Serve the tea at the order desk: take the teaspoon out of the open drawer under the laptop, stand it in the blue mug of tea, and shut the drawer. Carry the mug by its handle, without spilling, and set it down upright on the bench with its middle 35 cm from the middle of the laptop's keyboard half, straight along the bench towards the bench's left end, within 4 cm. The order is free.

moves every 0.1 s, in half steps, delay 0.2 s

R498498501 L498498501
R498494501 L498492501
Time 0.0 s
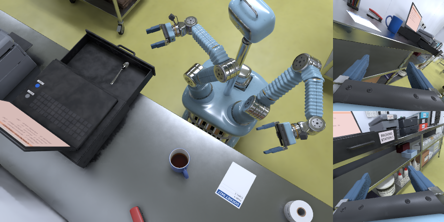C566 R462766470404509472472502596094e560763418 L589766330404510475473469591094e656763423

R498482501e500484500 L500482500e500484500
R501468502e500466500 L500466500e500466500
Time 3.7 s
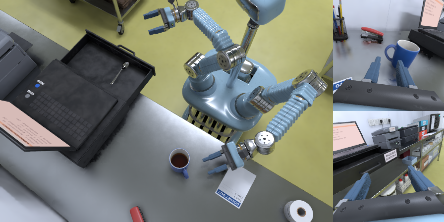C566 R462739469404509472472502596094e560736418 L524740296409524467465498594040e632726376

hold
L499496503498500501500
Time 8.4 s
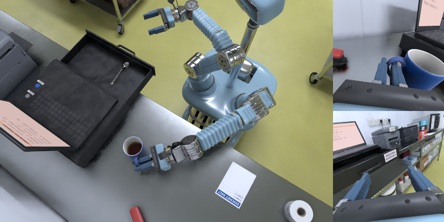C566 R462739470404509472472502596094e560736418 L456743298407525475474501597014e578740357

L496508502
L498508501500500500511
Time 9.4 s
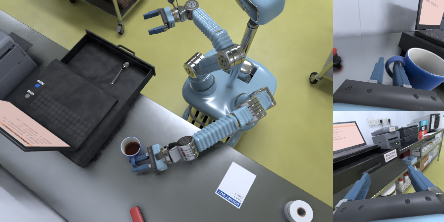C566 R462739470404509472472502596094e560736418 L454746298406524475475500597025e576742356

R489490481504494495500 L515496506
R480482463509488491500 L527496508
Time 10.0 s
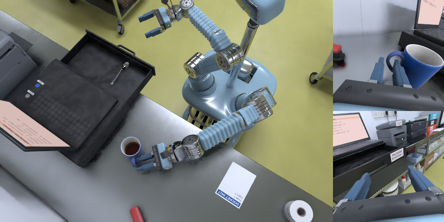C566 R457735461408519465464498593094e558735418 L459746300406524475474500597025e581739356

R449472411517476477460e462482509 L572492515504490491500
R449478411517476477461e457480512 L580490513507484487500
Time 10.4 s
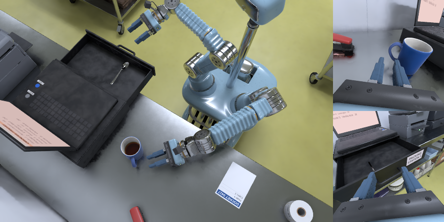C566 R447730443420539454449494586057e551732419 L473745302408528471470500595025e593732361

R451498415518474479500e441482516 L601484509512472480500
R454508416518474479500 L604484507511470478500e536476569
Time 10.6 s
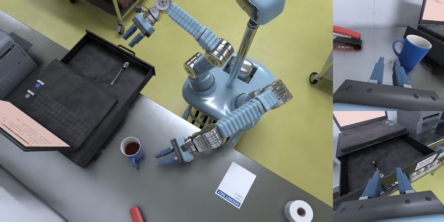C566 R441729434428548450441494580040e546730420 L482744304413534465462498593025e598728367

R456518419517474477500e444480535 L602482508511470478500e530480568
R459526429515476478500e448482538 L595484507512472480500e515484569
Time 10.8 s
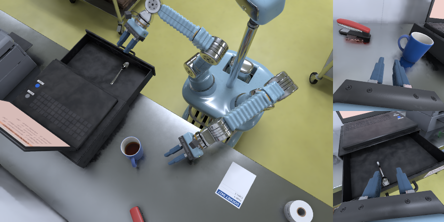C566 R436729425436557448433493574040e540728422 L492743304419541459454497589025e603725374

R466532439513478482500e451484540 L588484507511474483500e500488571
R470538446514482483500e453490535 L580484509509476484500e487492573
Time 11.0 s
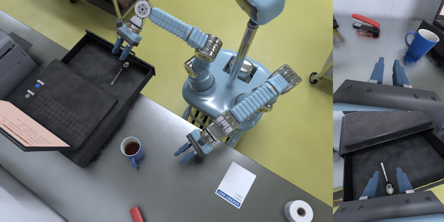C566 R432732417446565447427495568040e534726424 L502742305426548453445498584025e607723381

R472544449512482484500e450490538 L578482510507478485500e484496570
R476542456510484485500e452492538 L569484510506480485500e482498558
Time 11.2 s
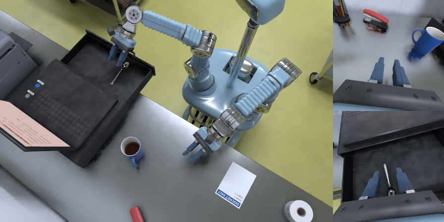C566 R429735412452570446423496563040e529725428 L508741305431552450440498580025e608721388

R484534470508488489500e463496529 L552486508505484488500e485500540
R491520484504492495500e477498517 L534490504e488500525
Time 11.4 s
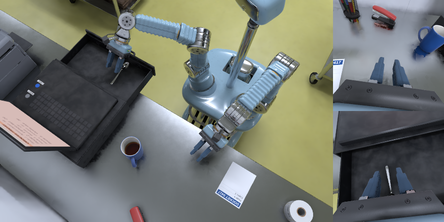C566 R426740405462576447418499557040e524724432 L517740306439558446433499574025e607721394

R496508493502496499500e490498508 L517492502e491500512
Re497500504 Le493500504
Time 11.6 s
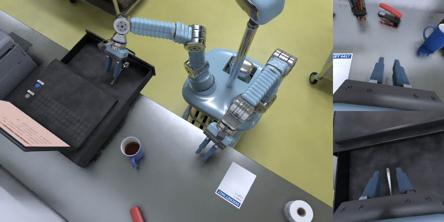C566 R424744402467579448416500554040e520723435 L522739307444561444430500571025e606721399

hold
L501496502500498500500
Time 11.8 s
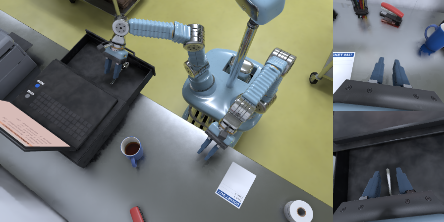C566 R424745402467579448415500553040e519723436 L523738307444561444429500571025e605721400

hold
hold
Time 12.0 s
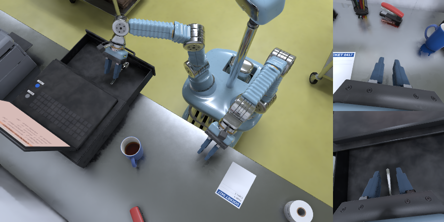C566 R424745402467579448415500553040e519723436 L523738307445562444429500570025e605721400

hold
R503496501
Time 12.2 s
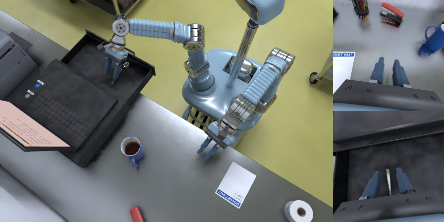C566 R424745402467579448415500553040e519723436 L523738307445562444429500570025e605721400

R504494503 L504496503
R505492502 L505494502
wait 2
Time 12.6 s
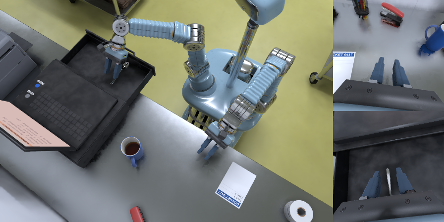C566 R424744402467579448415500553040e519723436 L523738307445562444428500570025e605721401

hold
R502502499504500498500
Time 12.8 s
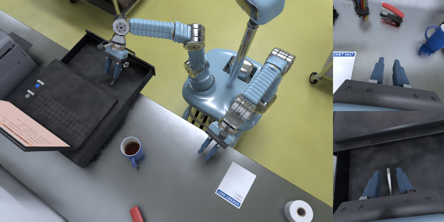C566 R424744402467579448415500553040e519723436 L523738307445562444428500570025e605721401

R501508497507502496488e492500507
R500516496511502492500e487500509
R501522493515502490500e481500511
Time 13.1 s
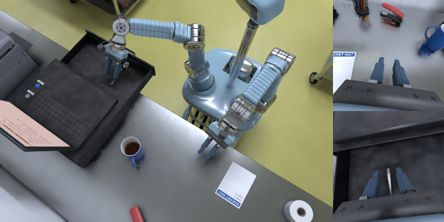C566 R424744402468579448415500553040e519723436 L523738307445562444429500570025e605721401

R500526491517502489500e477502508
R500526491518502490500e476504506
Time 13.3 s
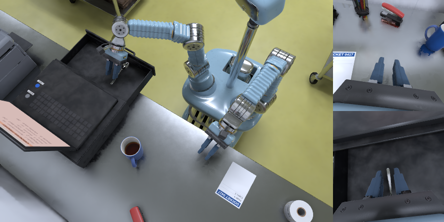C566 R424746402469581451416500554029e518723437 L523738307445562444429500570025e605721401

R502518495514502492500e479504500
R503512496509502495500
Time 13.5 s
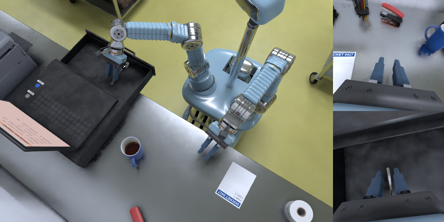C566 R424749400472586457416500554028e515723438 L523738307445562444429500570025e605721401

R502504499505500497500
hold
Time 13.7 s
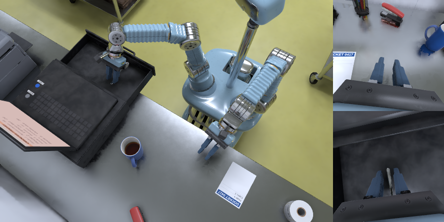C566 R424752400475589462416500555028e513724438 L523738307445562444429500570025e605721401

R503496501500500500500
R503496501
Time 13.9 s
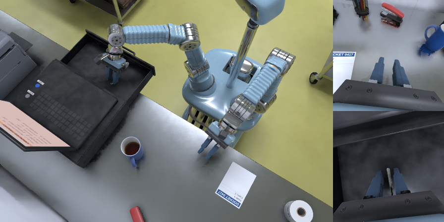C566 R424753399476590464417500555028e512724437 L523738307445562444429500570025e605721401

hold
hold
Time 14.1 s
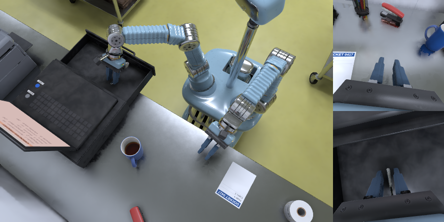C566 R424753399476590464417500555028e512724437 L523738307445562444429500570025e605721401

R503502501
R503504501
R503504501
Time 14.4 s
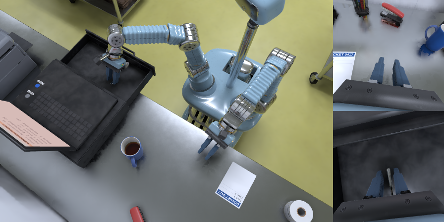C566 R424753399476590464417500555028e512724437 L523738307445562444429500570025e605721401

R503502501
R503504501
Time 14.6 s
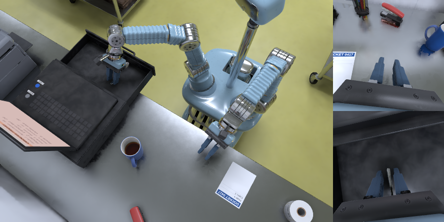C566 R424753399476590464417500555028e513724437 L523738307445562444429500570025e605721401

R502504499
R503496501
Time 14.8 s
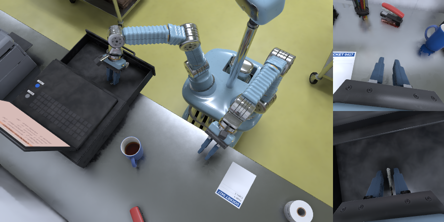C566 R424754399476590464417500555028e513724437 L523738307445562444429500570025e605721401

hold
hold
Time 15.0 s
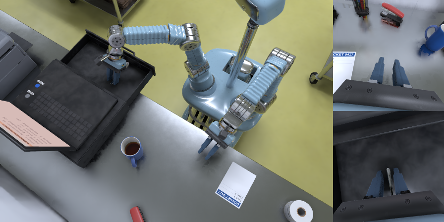C566 R424754399475590463417500555027e513724437 L523738307445562444429500570025e605721401

hold
hold
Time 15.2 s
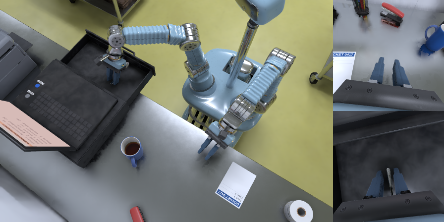C566 R424754399476590464417500555028e513724437 L523738307445562444429500570025e605721401

hold
hold
R500496500500500500472
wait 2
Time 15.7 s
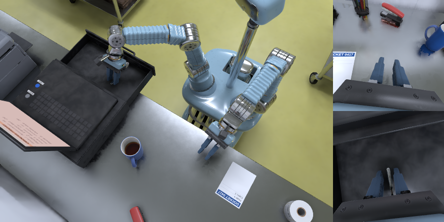C566 R424754399476590464417500555028e513724437 L523738307445562444429500570025e605721401

hold
hold
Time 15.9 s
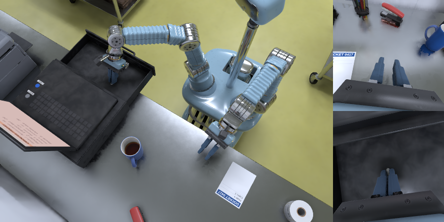C566 R423754399476590464417500555008e513724437 L523738307445562444429500570025e605721401

hold
R503490501
R504480500
R508464493496500505500
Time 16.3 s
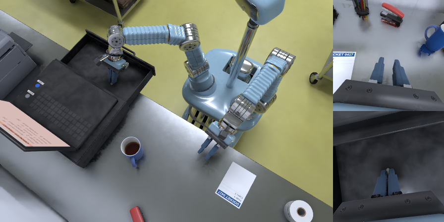C566 R423754399476590464417500555008e512724437 L523738307445562444429500570025e605721401

R515452485490502508500
R524436469486504512500
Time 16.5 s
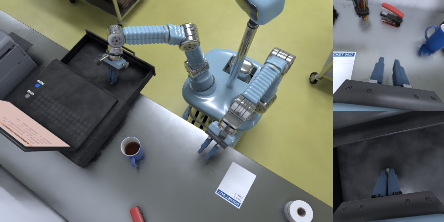C566 R424752399476590464417500555008e512724437 L523738307445562444429500570025e605721401

R530428454480506518500
R534422438476506522500
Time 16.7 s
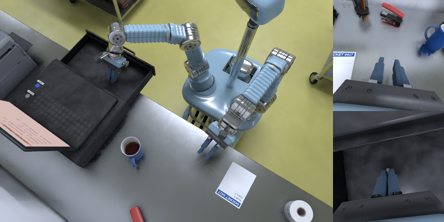C566 R425748398473588461417500556008e514724438 L523738307445562444429500570025e605721401

R538422427472506524500
R536422416470506525500
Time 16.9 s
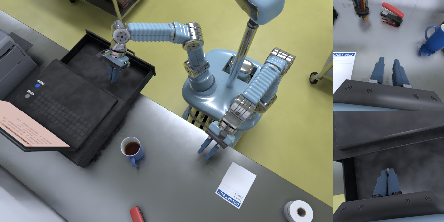C566 R427741393468584456418498557008e518723437 L523738307445562444428500570025e605721401

R534424408469508526500
R531428406469508526500
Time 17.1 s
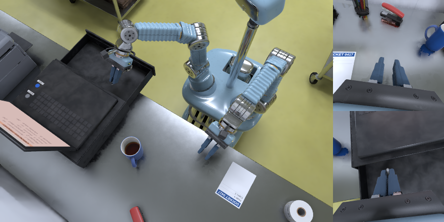C566 R431734386460577450419497559008e523723436 L523738307445562444428500570025e605721401

R529430402471506527500
R524434398471506527500
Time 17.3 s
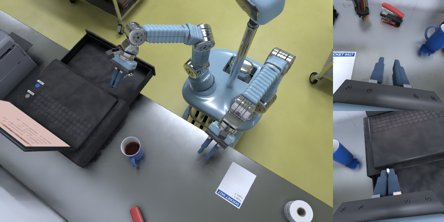C566 R434726377453567443421497562008e529723434 L523738307445562444428500570025e605721401

R523440396470506525500
R522444394470508525500
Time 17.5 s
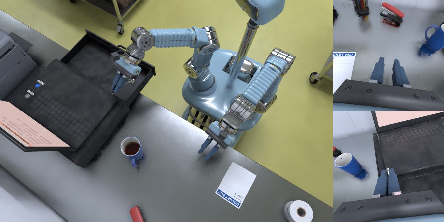C566 R437720367446557438423496564008e534724431 L523738307445562444428500570025e605721401

R521448393470508525500
R518454390471506527500
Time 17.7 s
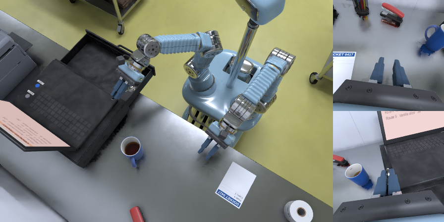C566 R439714357440546434425496566008e537726427 L523738307445562444428500570025e605721401

R518460390471506527500
R518466392470506528500
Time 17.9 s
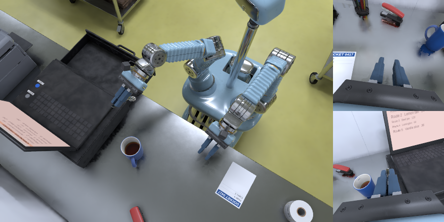C566 R442709346435534432427496569008e539728422 L523738307445562444428500570025e605721401

R520474395469508526500
R516482409472506524500
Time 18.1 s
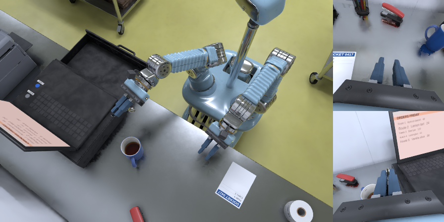C566 R443706337432525431428497570008e541731415 L523738307445562444428500570025e605721401

R515490423478506521500
R510494447482504517500
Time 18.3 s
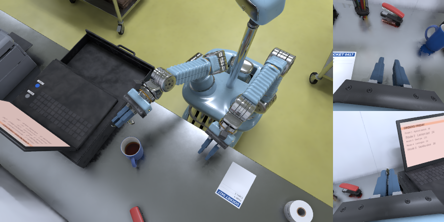C566 R445702324428508431431498572008e542736409 L523738307445562444428500570025e605721401

R509496466488502511500
hold
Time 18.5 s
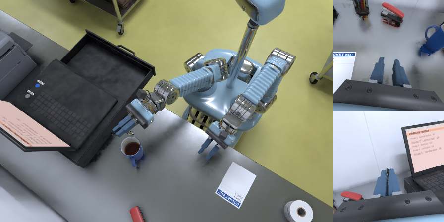C566 R447701316426497433433499574008e543740402 L523738307445562444429500570025e605721401

R501498497
hold
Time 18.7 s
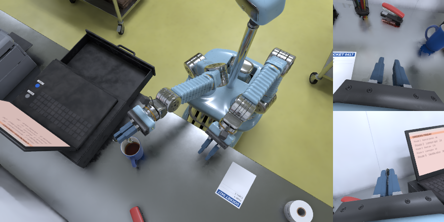C566 R448701312426491434433500575008e544743399 L523738307445562444429500570025e605721401

hold
hold
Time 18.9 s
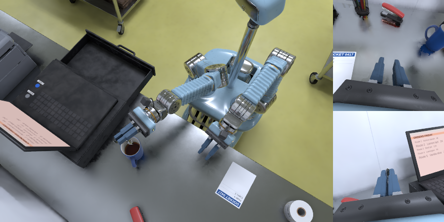C566 R448701311426490434433500575008e544743399 L523738307445562444429500570025e605721401

hold
hold
R497496504
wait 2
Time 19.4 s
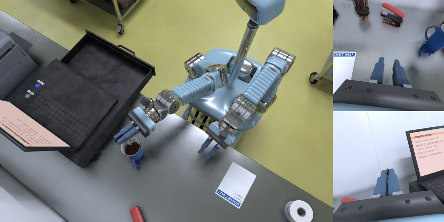C566 R448701311426490434433500575008e543743399 L523738307445562444429500570025e605721401

R502498504498500501500
hold
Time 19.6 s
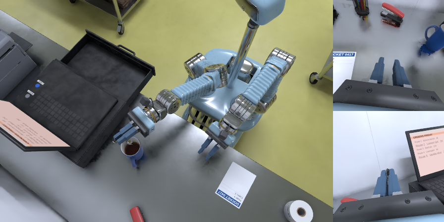C566 R447701311426490434433500575008e543743399 L523738307445562444429500570025e605721401

R499496503
R499500503
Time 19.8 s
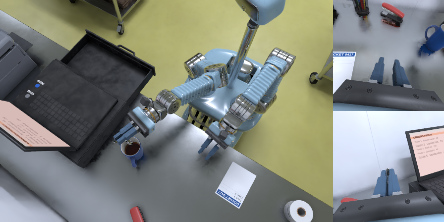C566 R448701311426489434433500574008e543743399 L523738307445562444429500570025e605721401

R499508503
R502520504
